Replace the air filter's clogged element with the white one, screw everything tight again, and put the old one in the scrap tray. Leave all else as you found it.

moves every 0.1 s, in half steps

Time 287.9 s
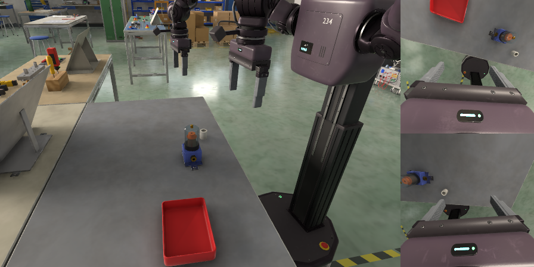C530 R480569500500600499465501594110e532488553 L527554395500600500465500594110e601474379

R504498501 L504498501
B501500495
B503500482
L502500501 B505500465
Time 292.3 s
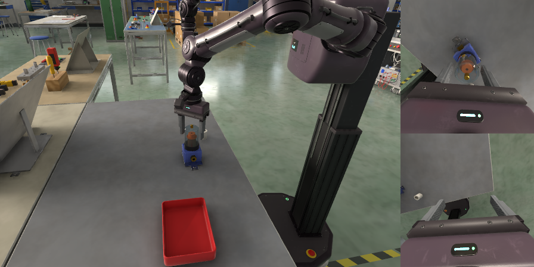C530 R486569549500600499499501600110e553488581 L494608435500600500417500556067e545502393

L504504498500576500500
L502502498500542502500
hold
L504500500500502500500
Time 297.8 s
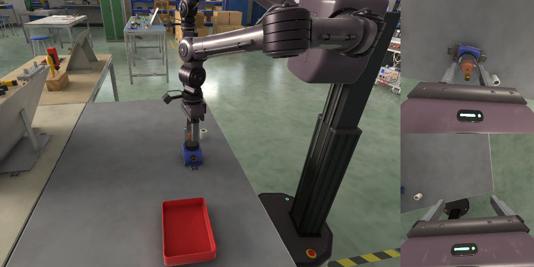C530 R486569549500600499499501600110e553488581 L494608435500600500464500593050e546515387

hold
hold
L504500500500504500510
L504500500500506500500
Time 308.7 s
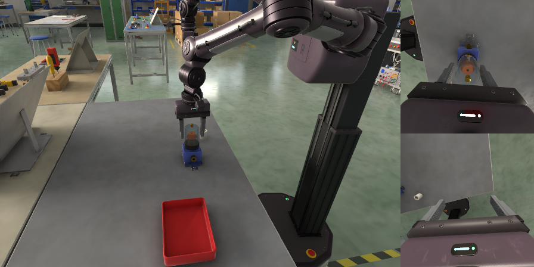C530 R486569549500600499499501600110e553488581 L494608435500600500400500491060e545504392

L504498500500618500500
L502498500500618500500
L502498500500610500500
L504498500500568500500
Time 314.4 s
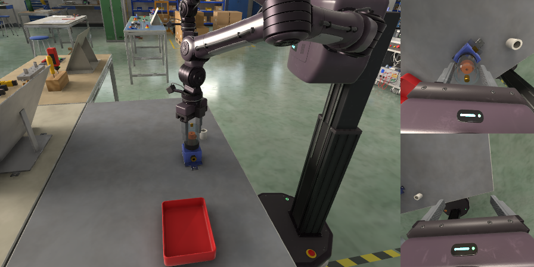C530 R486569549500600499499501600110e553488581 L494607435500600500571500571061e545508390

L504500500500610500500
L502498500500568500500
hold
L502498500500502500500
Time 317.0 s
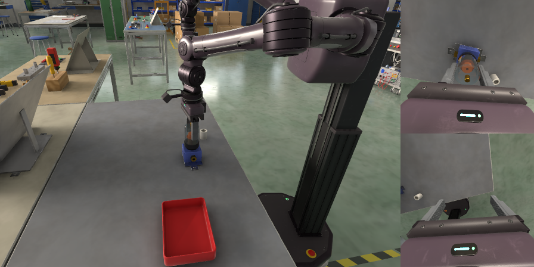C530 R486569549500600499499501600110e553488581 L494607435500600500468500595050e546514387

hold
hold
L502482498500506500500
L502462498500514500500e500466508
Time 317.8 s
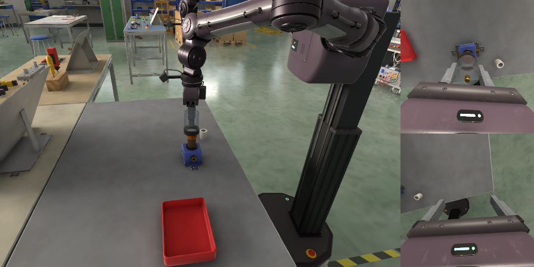C530 R487569549500600499499501600110e553488581 L493591434500600500513500599050e549499388

L484464460500580500500e508470506
L475480442500580500500e506484502
L469494426498578500500e502498498
L465502418498578500500e498500502
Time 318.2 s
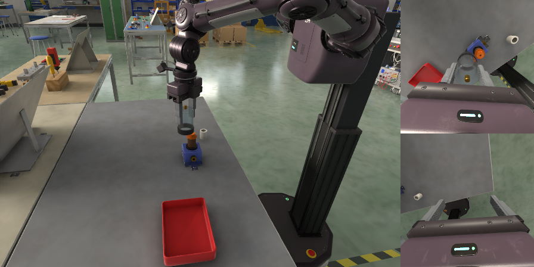C530 R486569549500600499499501600110e553489581 L488586422500600500567500574050e551495387

L471516428500580500500e494508504
L479530446500580502500e490522502
L488550464500580502500e484538500
L492568478500580502500e480550502
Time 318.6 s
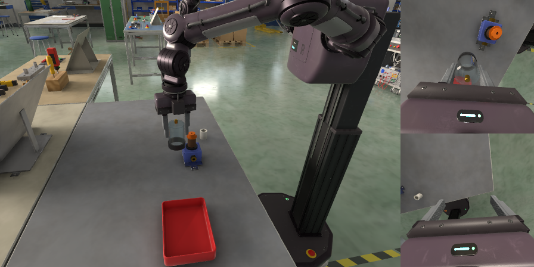C530 R486569549500600499499501600110e553488581 L482593410500600500597500523050e550499387

L498588492498580502500e478568502
L502598498498580500500e478576506
L504588500500580500500e482562510
L504568502500578502500e488548508
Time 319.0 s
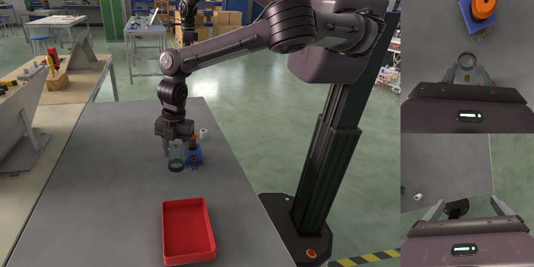C530 R486569549500600499499501600110e554489581 L482611408501600500595499470050e546512387

L504544502500568502500e490532510
L504528500500554500500e490522512
L502516500500530500500e490510512
L502508500
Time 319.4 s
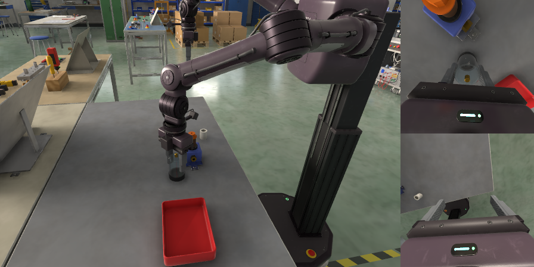C530 R487569549500600499499501600110e554489581 L482621408500600500571500430050e545517388

hold
hold
L504500502500500500500
hold
L504502502500500500510
L504500500
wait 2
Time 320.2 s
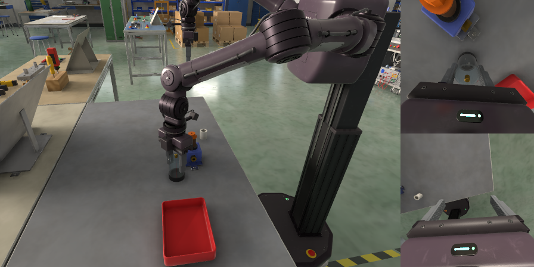C530 R486569549500600499499501600110e553488581 L482622408500600500571500430050e545517388

hold
L502498500
L502494500
L502482502500506500500
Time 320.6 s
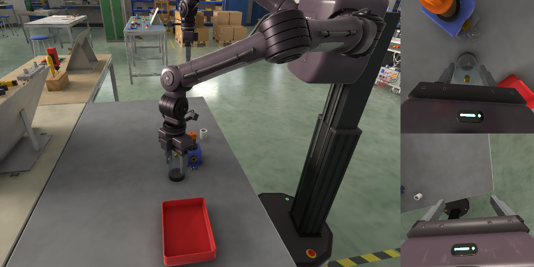C530 R486569549500600499499501600110e553488581 L482622408500600500571500430060e545517388

L504468502500518500500
L504446500500550500500e506478494
L504430502500582500500
L506428508500596500500
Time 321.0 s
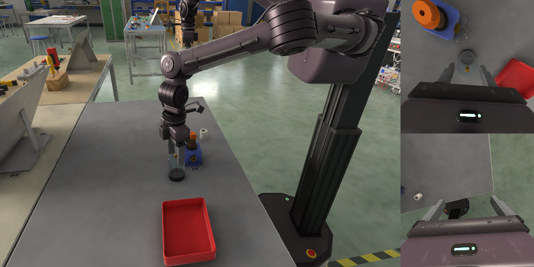C530 R486569549500600499499501600110e554489581 L482611409500600500541500409060e547511386

L512440518500598500500e502462508
L518456532500598500500e500476508
L522468546500600500500
L529482562500600500500
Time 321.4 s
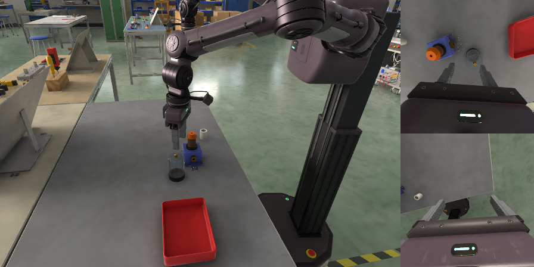C530 R486569549500600499499501600110e554489581 L485601415500600500467500406060e549503386

L537492574500598498500e488492520
L537500572500598498500e486498522
L531506562500600500500
L522514546500600500500e486504520
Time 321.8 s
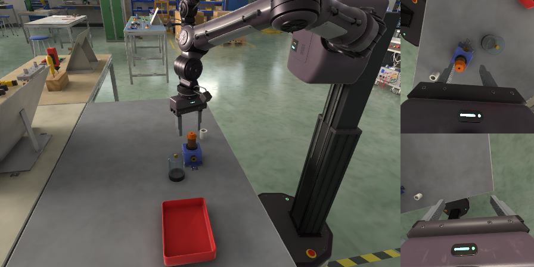C530 R487569549500600499499501600110e553489581 L491600429500600500416500446060e547500390

L516522530500596500500e486512516
L510524514502582500500e490516508
L506520504502564500500e490518508
L502514500500536500500e492516506
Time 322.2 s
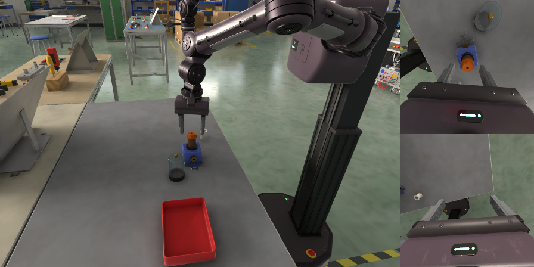C530 R486569549500600499499501600110e553488581 L494605435500600500401500515060e546503391

L502508500
L502502500
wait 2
L504498500500500500460
L504498500500500500460
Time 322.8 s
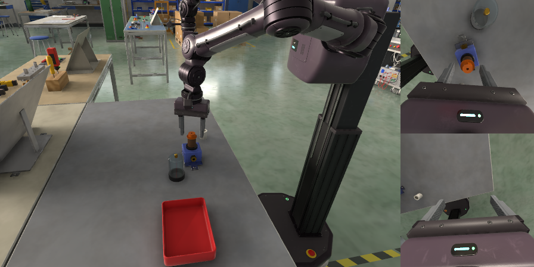C530 R486569549500600499499501600110e553488581 L494607435500600500402500520060e545504391

L502498500500500500460
hold
L502500498500500500460
L502500498500500500467
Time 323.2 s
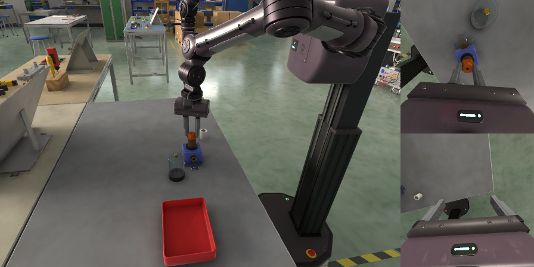C530 R486569549500600499499501600110e553489581 L494607435500600500402500520026e545504392

hold
hold
L504498498500498500500
L504498498500482500500
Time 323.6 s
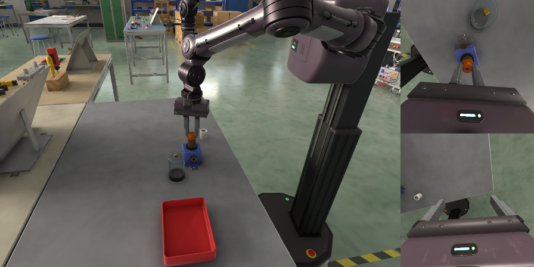C530 R486569549500600499499501600110e554489581 L494607435500600500402500518022e545504391

L504498498500462500500
L504498498500442500500
L504498498500424500500
L504498498500404500500
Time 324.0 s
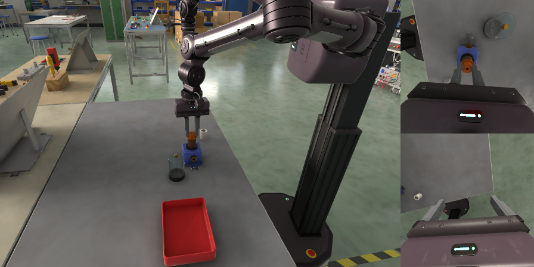C530 R486569549500600499499501600110e554488581 L493607435500600500402500479022e545507390

L504498498500390500500
L504498500500384500500
L504498500500382500500e498520498
L504498500500382500500e496500506
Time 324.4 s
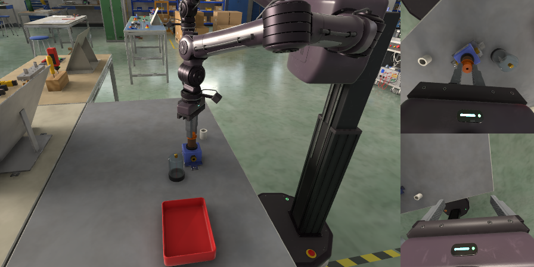C530 R486569549500600499499501600110e554488581 L493607435500600500463500407022e546512388

L504498500500382500500
L504498500500384500500e496500506
L504498500500384500500
L504498500500382500500e496500506
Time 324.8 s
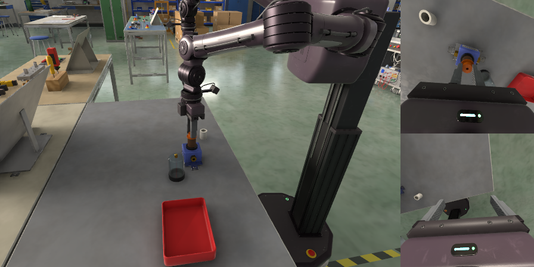C530 R486569549500600499499501600110e554488581 L493607435500600500549500413022e546512388

L504498500500382500500e494500510
L504498500500382500500e496496508
L504498500500382500500
L504498500500384500500e496500506
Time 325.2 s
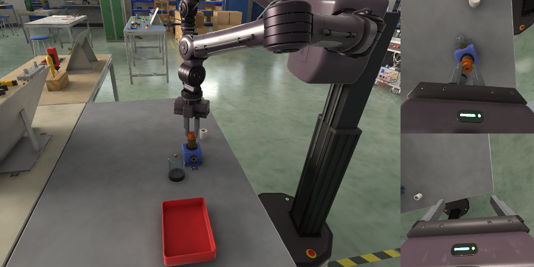C530 R486569549500600499499501600110e554489581 L493607435500600500599500484022e546512388

L504498500500384500500
L504498500500382500500e494498510
L504498500500382500500
L504498500500382500500e494498510
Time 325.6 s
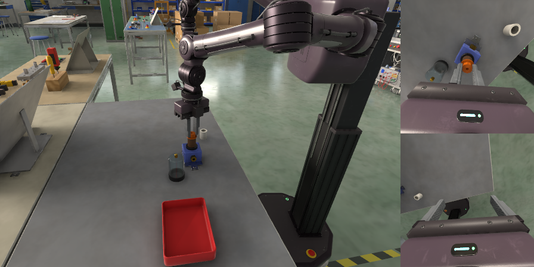C530 R486569549500600499499501600110e554488581 L494606435500600500574500567022e546512388

L504498500500382500500
L504498500500382500500e494498510
L504498500500382500500
L504498500500384500500e496512504
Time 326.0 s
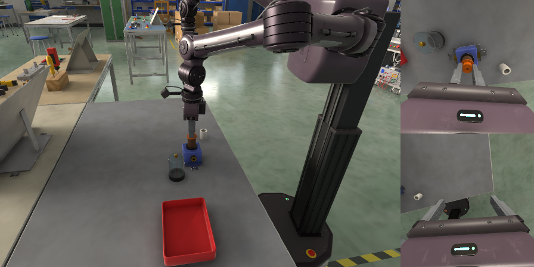C530 R486569549500600499499501600110e553488581 L494606435500600500494500600022e546512388

L504498500500392500500
L504498500500432500500
L504498500500476500500
hold
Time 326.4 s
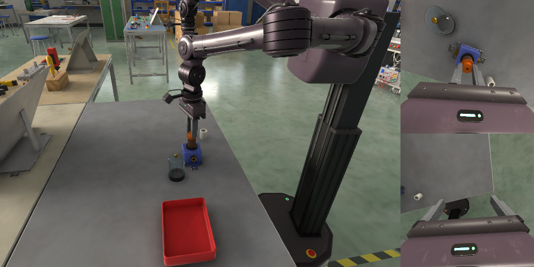C530 R486569549500600499499501600110e554488581 L494606435500600500454500589022e546514387

hold
L504498500500502500510
L504498500500504500509
L502498500500504500500
L502500500500504500500
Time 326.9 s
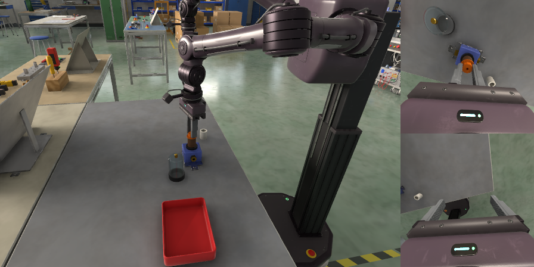C530 R486569549500600499499501600110e554488581 L494606435500600500456500590023e546514387

L502500500500514500500
L502498500500530500500
L502498500500566500500
L504498500500600500500e494478514
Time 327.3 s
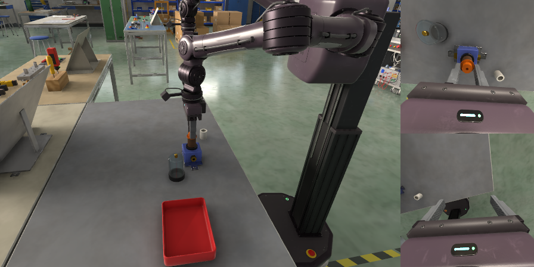C530 R486569549500600499499501600110e553488581 L494607435500600500482500598032e545513388

L502498500500614500500
L502498500500618500500
L504498500500618500500e496478514
L502498500500618500500
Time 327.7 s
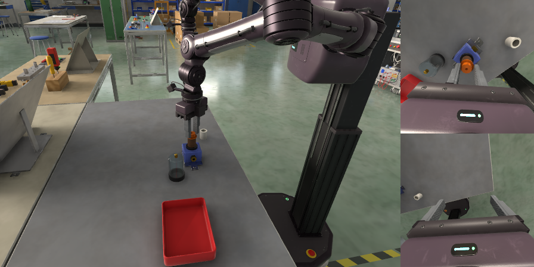C530 R487569549500600499499501600110e553489581 L494606435500600500573500569031e545508390

L502498498500618500500
L502498498500618500500
L502498498500618500500
L504500500500618500500e496496508
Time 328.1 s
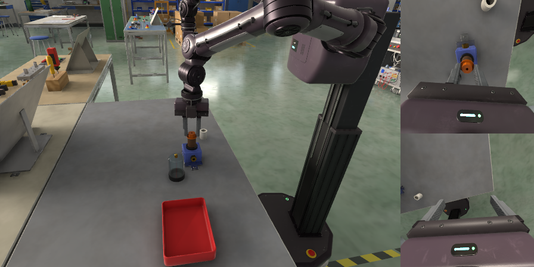C530 R486569549500600499499501600110e554489581 L494606435500600500599500485031e545503392

L502498500500618500500
L502498498500616500500e496508502
L502498500502616500500
L504500498500618500500e498504502
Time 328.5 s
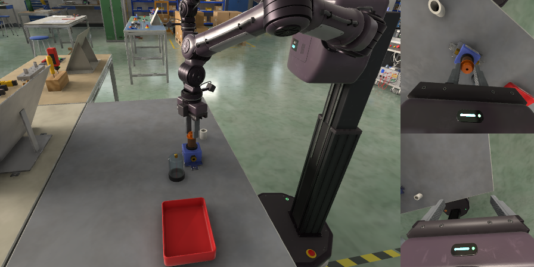C530 R486569549500600499499501600110e553488581 L494607435500600500551500414031e545503392

L502498500500618502500e496504506
L502498500500618500500e496504506
L502498500500618500500e496506504
L502498500500618500500
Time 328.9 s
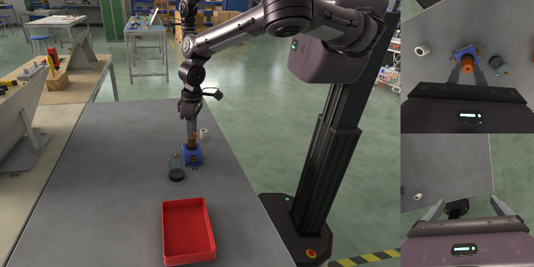C530 R486569549500600499499501600110e553488581 L494606435500600500475500403031e545504392

L502500498500618500500e496502506
L502498500500618500500e496506504
L504500498500616500500e496506504
L502498500500618500500e496502506
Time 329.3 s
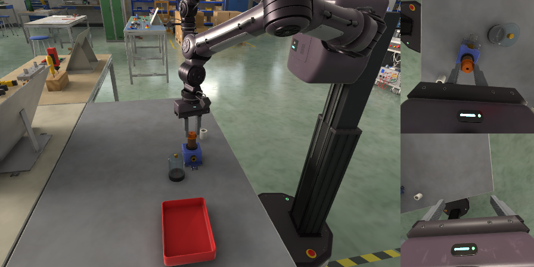C530 R486569549500600499499501600110e553488581 L494607435500600500409500459031e545503392

L502498500500618500500
L502498500500610500500
L504498500500568500500
hold
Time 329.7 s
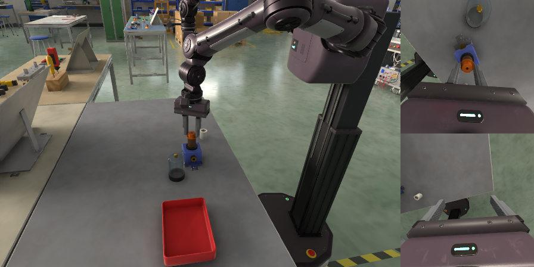C530 R486569549500600499499501600110e553488581 L494606435500600500405500532031e545501393

L502500498500504500500
L502500498
hold
L504498500500498500485
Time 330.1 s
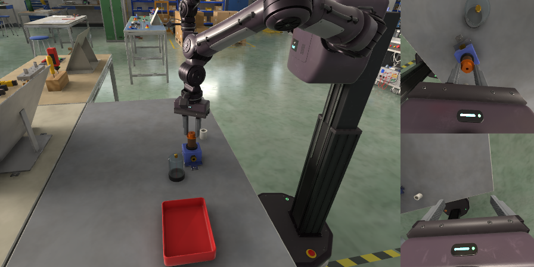C530 R486569549500600499499501600110e553488581 L494607435500600500406500533031e545501393

hold
hold
hold
hold
hold
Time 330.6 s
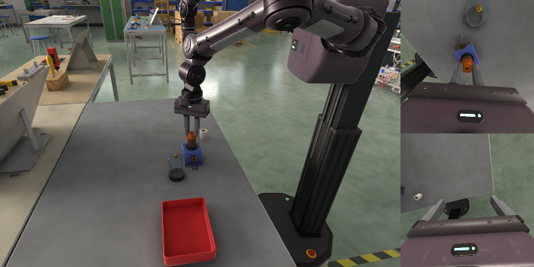C530 R486569549500600499499501600110e553488581 L494606435500600500405500533023e545501393

L502498498500492500500
L502496498500454500490
L502494498500412500500
L502492498500392500500
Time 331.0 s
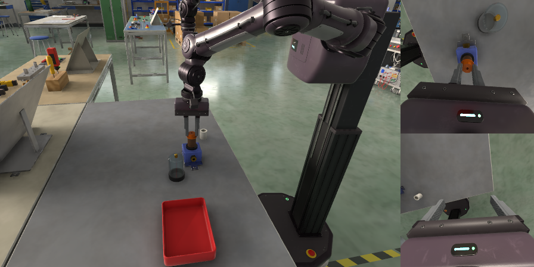C530 R486569549500600499499501600110e553488581 L493606435500600500401500488023e545503392

L504492498500390500500
L504492498500390500500
L504492500500390500500
L504492500500388500500
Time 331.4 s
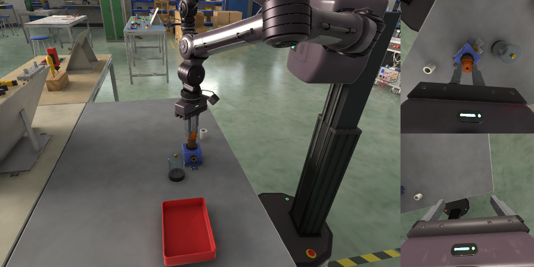C530 R486569549500600499499501600110e554488582 L493606435500600500443500418022e545509389

L504492500500388500500e498518498
L506492500500390502500e496502506
L506492500500390502500e498498504
L506492500500390500500e498498504
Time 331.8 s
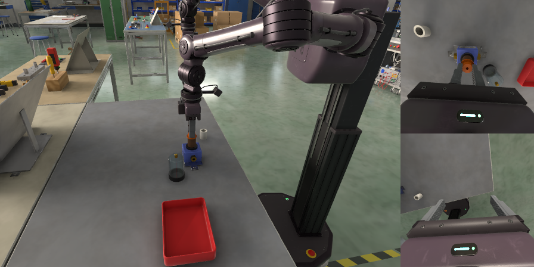C530 R486569549500600499499501600110e554488582 L493606435500600500523500403022e546511388

L506492502500390500500e496502506
L506492502500390500500e494496510
L506492502500390500500e496500506
L504492502500390500500e496500506
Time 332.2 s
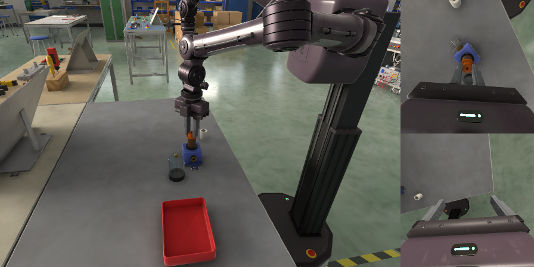C530 R486569549500600499499501600110e554488581 L493606435500600500588500453022e546511388

L504492502500390500500e496500506
L504492502500390500500e494496510
L504492502500390500500e494498510
L504492502500390500500e496500506
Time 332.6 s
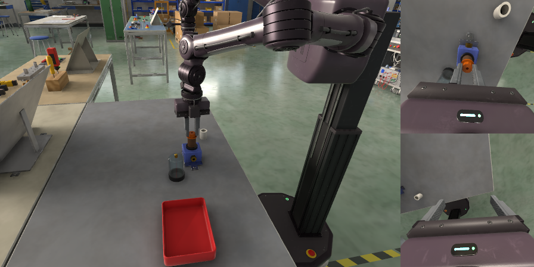C530 R486569549500600499499501600110e554488581 L494606435500600500594500534022e546511388

L502492502500390500500e496500506
L502492502500388500500e496496508
L502492502500388502500e496496508
L502492502500390502500e498504502
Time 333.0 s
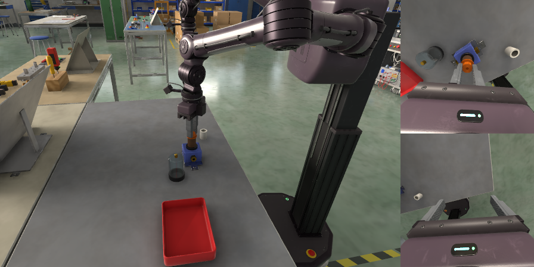C530 R486569549500600499499501600110e554489581 L494606435500600500537500593022e546510388

L502492502500390502500e496500506
L502492502500390500500e496502506
L502492500500396500500e496510504
L502492500500436502500e498514500
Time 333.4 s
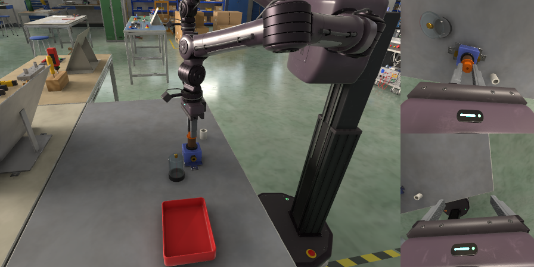C530 R486569549500600499499501600110e554488581 L494606435501600500462500592022e546512388

L502492500500478502500e498506502
hold
hold
L502494500500502500510
L502494500500504500509
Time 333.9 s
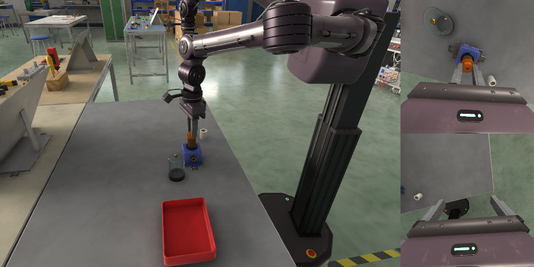C530 R486569549500600499499501600110e554488581 L494606435501600500458500591022e546513388

L502496500
L502498500500504502500
L502498500500514502500
L504502498500530500500
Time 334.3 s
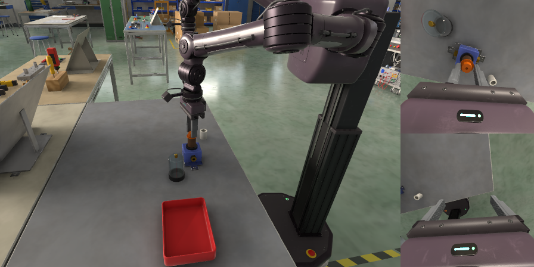C530 R487569549500600499499501600110e553488581 L493606435500600500464500593031e546512388

L504502498500566500500
L504500500500600500500e494480514
L504498500500614500500
L502498500498618500500
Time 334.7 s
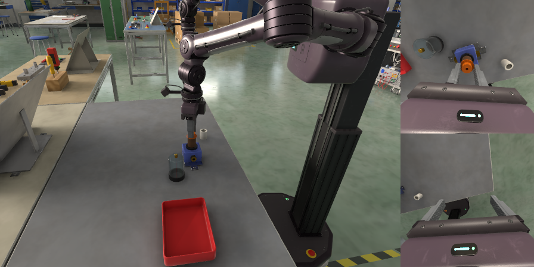C530 R486569549500600499499501600110e553488581 L493606435500600500529500596031e545509389

L504500498498618500500e494478518
L504498498500618500500
L502498500500618500500
L502498500500618500500e494492514
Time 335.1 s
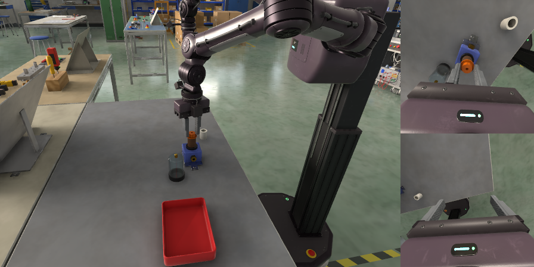C530 R486569549500600499499501600110e553488581 L493606435500600500593500537031e545504391

L504498500500618500500e496502506
L502498498500618500500
L502498498500618500500e496506504
L502498500500618500500
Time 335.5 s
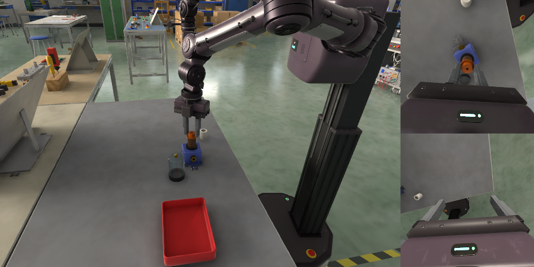C530 R486569549500600499499501600110e553488581 L493606435500600500587500450031e545503392

L504500498500616500500e496504504
L502498500500618500500e498504502
L502498498500618500500
L502498500500618500500e498504502
